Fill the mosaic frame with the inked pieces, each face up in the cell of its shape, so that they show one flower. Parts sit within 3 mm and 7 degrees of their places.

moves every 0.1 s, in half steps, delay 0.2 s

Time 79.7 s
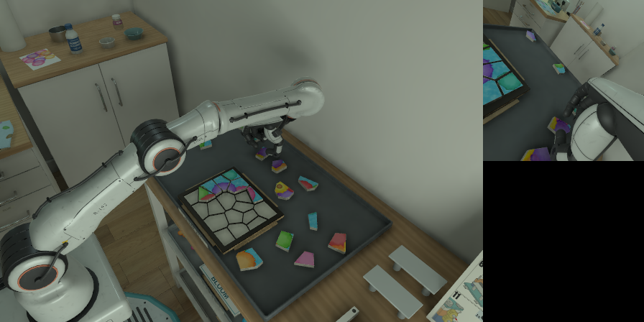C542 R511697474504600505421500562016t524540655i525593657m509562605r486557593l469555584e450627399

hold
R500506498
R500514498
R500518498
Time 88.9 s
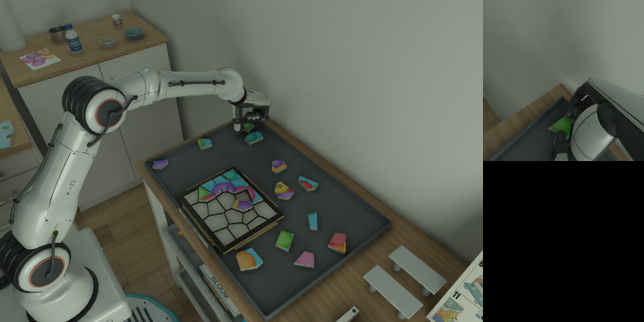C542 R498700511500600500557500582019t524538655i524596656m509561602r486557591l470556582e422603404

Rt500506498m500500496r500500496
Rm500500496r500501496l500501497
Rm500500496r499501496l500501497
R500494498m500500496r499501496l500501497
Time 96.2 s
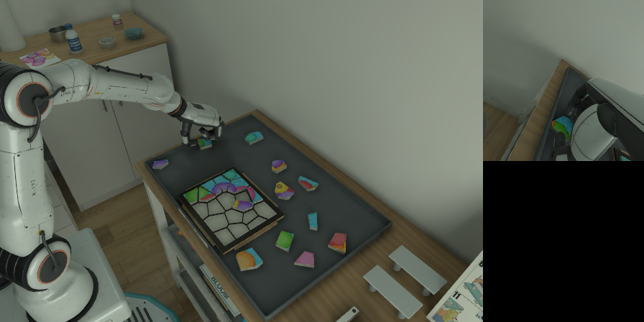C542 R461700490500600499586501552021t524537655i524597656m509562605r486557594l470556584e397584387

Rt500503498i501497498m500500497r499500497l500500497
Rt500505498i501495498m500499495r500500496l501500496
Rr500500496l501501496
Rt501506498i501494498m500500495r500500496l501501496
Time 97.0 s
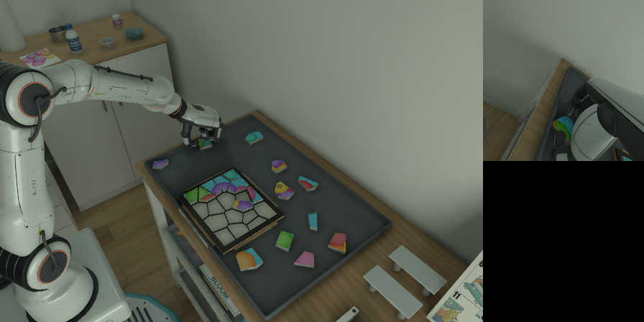C542 R461701490500600499586501552019t524538655i524596656m509561596r486557587l470557578e397584387

R499486498m500500496r500501496l500501497
R499478496m500501497l500501497
R501468494m500502498r499502498
R506464485
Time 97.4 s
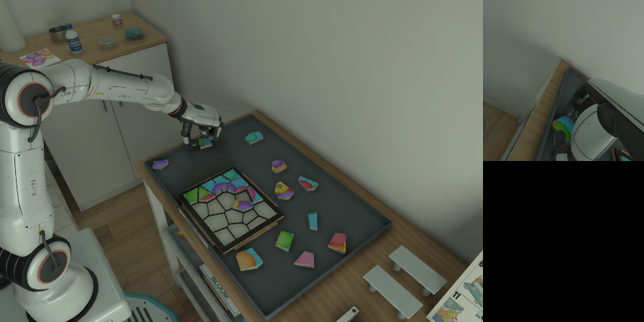C542 R461698490500600499586501552019t524538655i524596656m509562591r486558581l469559573e396584386

R514472460500496500500m500502499r499502499
R520486433
R530492407502494500500
R537496389500492500500
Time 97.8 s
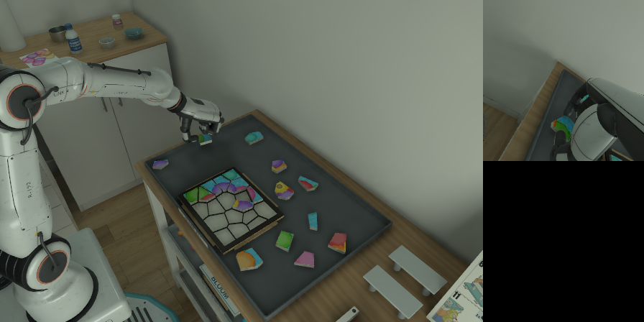C542 R463693482500600499585500553021t524538655i524596656m509564589r485560580l469559572e394581378

R539498380500494500500
R539500380500494500500
R537498388498492500500
R535498395498494500500
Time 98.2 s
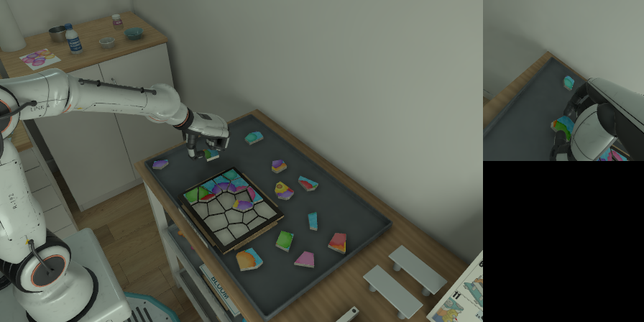C542 R471693460500600501582500557021t524538655i524596656m509564589r485560580l469559572e389578364

R534498399498494501500
R532500401498494501500
R531500403498494500500
R531500405498494500500
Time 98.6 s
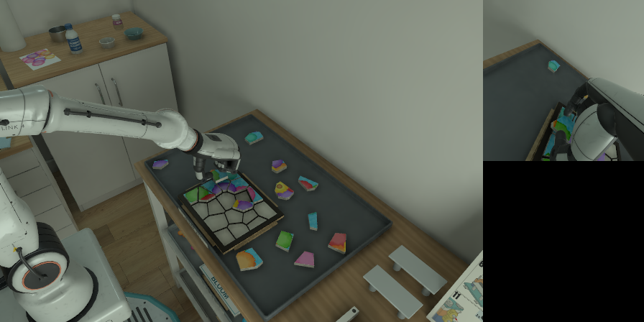C542 R478692437500600501579500561021t524538655i524596656m509564589r485560580l469559572e383578357

R533500403498494500500
R535500397498492500500
R536500391496492499500
R531504405496494501500
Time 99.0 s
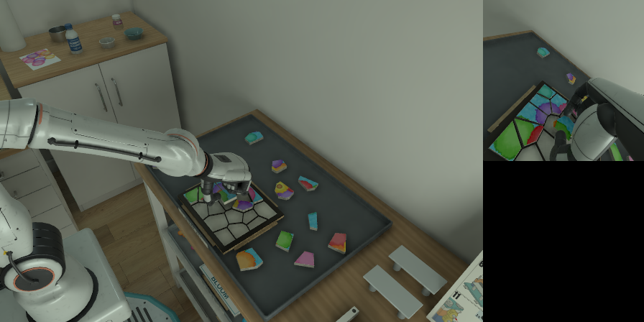C542 R485692417500600501576499565021t524538655i524596656m509564589r485560580l469559572e379578356

R523510431498496501500
R514512460
R506510483496498499500
R501508496
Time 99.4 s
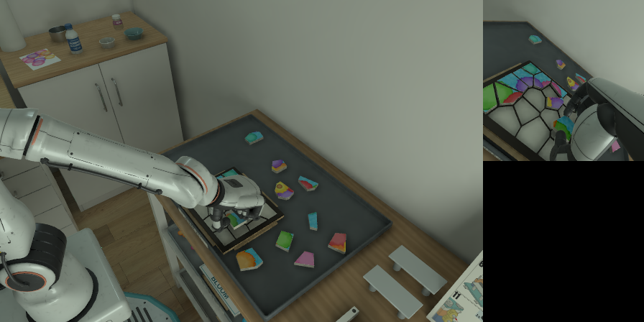C542 R491694398499600501574500567021t524538655i524596656m509564589r485560580l469559572e382578357

hold
hold
hold
hold
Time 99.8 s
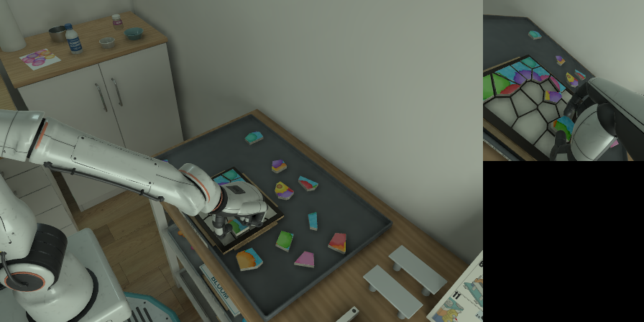C542 R491695397500600499573501568021t524538655i524596656m509564589r485560580l469559572e383578357

hold
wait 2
R500504500
R500508502
R500510502
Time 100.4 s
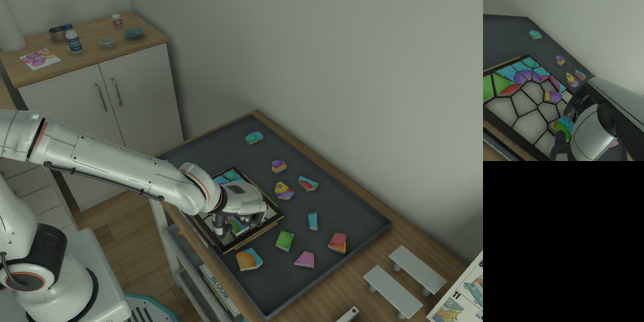C542 R491695397500600499573501568021t524538655i524596656m509564589r485560580l469559572e383578357

R500510500
R500508498
R500506498t501505499i501495499
Rt500502500i500498500
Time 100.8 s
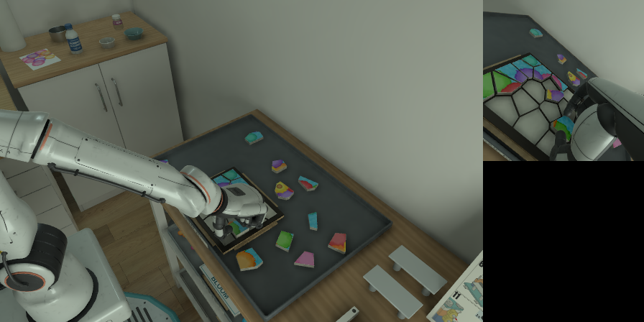C542 R492698397500600499573501568021t524538655i524596656m509564589r485560580l469559572e384578357

R498502500t500499500i500501500
Rt500498500i500502500
hold
Ri500501500m500499502r500499502l500499502
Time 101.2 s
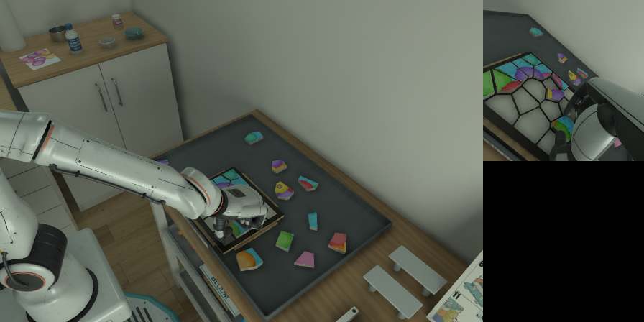C542 R491699397500600499573501568023t524537655i524597657m509564589r485560580l469559572e385578357

Rm500499508r500498506
Rt499500500i499500500m500497511r500499505l501497507
Rm500499510r500498509l501499504
R500498500m500500507l501498507
R500492500r500499506l501499506
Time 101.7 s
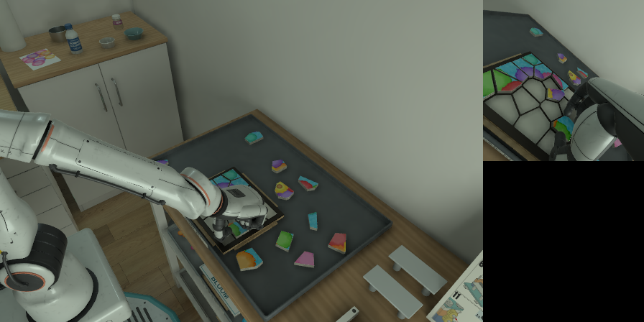C542 R491699397500600499573501568022t524536655i524597657m509561601r486558587l469557578e385578357

R500482498t500498500i500502500m499500503l501498504
R501474496t499494503i499506503r500500502l501500502
R503470488502504500500m500500501
R507478469502512500500
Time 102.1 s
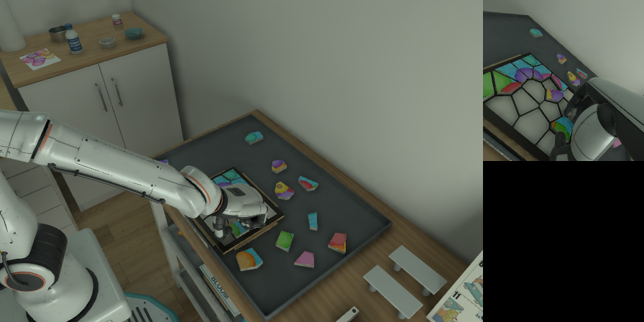C542 R491696397500600499573501568024t523535655i524599657m509562605r486557593l470555584e383578357

R513488446500520500500
R520496427498526500500
R524500417500532500500
R519510428500528502500
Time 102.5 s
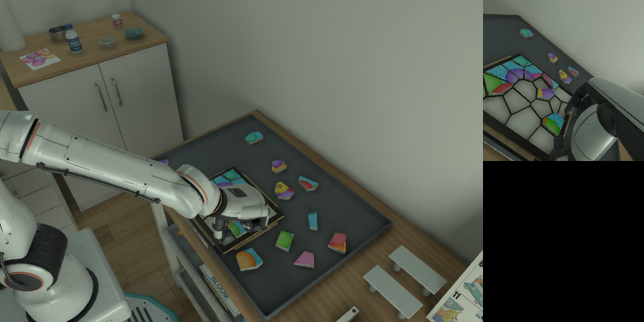C542 R494692389500600500580500560031t523530658i523603660m509562605r486557594l470555584e380578357

R514516448498520501500
R508516473496510499500
R502514490
hold
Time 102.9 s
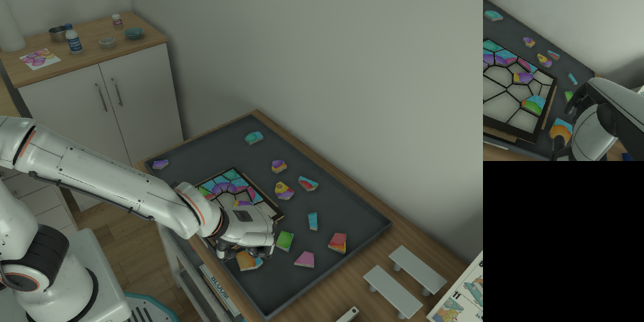C542 R497694375499600501590500544031t522530658i523603660m509562605r486557594l470555584e381578357

hold
hold
R500508500
R500518500
